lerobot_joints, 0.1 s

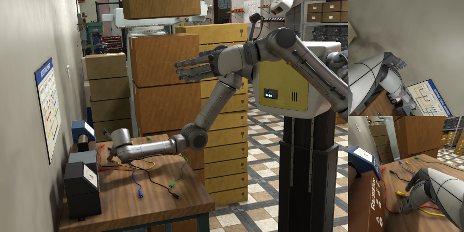R joints 26 18 17 66 -42 -105 150, 528 -649 35, 22 -61 -76, -94 -34 0, 11, tips 16 31 122, 18 71 123, 7 47 80, -11 43 71. L joints 59 44 -17 108 -119 59 -65, 646 21 540, 19 -98 -8, -95 -20 24, 104, tips 9 10 133, 25 -112 135, 7 -113 135, -11 -113 131. Torso joints 795. Base. Camera 1360 723 656, -65 -72 -27, -73 68 -6
{"right_j1.pos": 25.6, "right_j2.pos": 17.9, "right_j3.pos": 16.6, "right_j4.pos": 65.9, "right_j5.pos": -42.3, "right_j6.pos": -104.9, "right_j7.pos": 149.8, "right_grip.pos": 11, "right_thumb_x.pos": 16.5, "right_thumb_y.pos": 31.1, "right_thumb_z.pos": 122.0, "right_index_x.pos": 18.0, "right_index_y.pos": 70.6, "right_index_z.pos": 123.4, "right_middle_x.pos": 6.8, "right_middle_y.pos": 46.9, "right_middle_z.pos": 80.0, "right_ring_x.pos": -10.8, "right_ring_y.pos": 43.3, "right_ring_z.pos": 71.1, "left_j1.pos": 59.0, "left_j2.pos": 44.3, "left_j3.pos": -17.3, "left_j4.pos": 108.3, "left_j5.pos": -119.4, "left_j6.pos": 58.8, "left_j7.pos": -65.5, "left_grip.pos": 100, "left_thumb_x.pos": 8.8, "left_thumb_y.pos": 9.9, "left_thumb_z.pos": 133.1, "left_index_x.pos": 24.9, "left_index_y.pos": -112.5, "left_index_z.pos": 134.8, "left_middle_x.pos": 6.5, "left_middle_y.pos": -112.5, "left_middle_z.pos": 135.3, "left_ring_x.pos": -11.4, "left_ring_y.pos": -113.2, "left_ring_z.pos": 131.3, "t1.pos": 795.4, "forward.pos": 0.0, "left.pos": 0.0, "turn_left.pos": 0.0}

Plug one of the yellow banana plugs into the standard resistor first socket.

{"right_j1.pos": 27.8, "right_j2.pos": 17.4, "right_j3.pos": 21.7, "right_j4.pos": 60.3, "right_j5.pos": -45.5, "right_j6.pos": -101.7, "right_j7.pos": 151.1, "right_grip.pos": 12, "right_thumb_x.pos": 16.3, "right_thumb_y.pos": 30.7, "right_thumb_z.pos": 121.9, "right_index_x.pos": 18.0, "right_index_y.pos": 70.4, "right_index_z.pos": 123.3, "right_middle_x.pos": 6.7, "right_middle_y.pos": 47.2, "right_middle_z.pos": 79.5, "right_ring_x.pos": -10.9, "right_ring_y.pos": 43.2, "right_ring_z.pos": 70.8, "left_j1.pos": 58.9, "left_j2.pos": 44.2, "left_j3.pos": -17.4, "left_j4.pos": 108.3, "left_j5.pos": -119.4, "left_j6.pos": 58.6, "left_j7.pos": -65.6, "left_grip.pos": 100, "left_thumb_x.pos": 8.8, "left_thumb_y.pos": 9.9, "left_thumb_z.pos": 133.1, "left_index_x.pos": 24.9, "left_index_y.pos": -112.5, "left_index_z.pos": 134.8, "left_middle_x.pos": 6.5, "left_middle_y.pos": -112.5, "left_middle_z.pos": 135.3, "left_ring_x.pos": -11.4, "left_ring_y.pos": -113.2, "left_ring_z.pos": 131.3, "t1.pos": 796.5, "forward.pos": 0.0, "left.pos": -0.1, "turn_left.pos": 0.0}
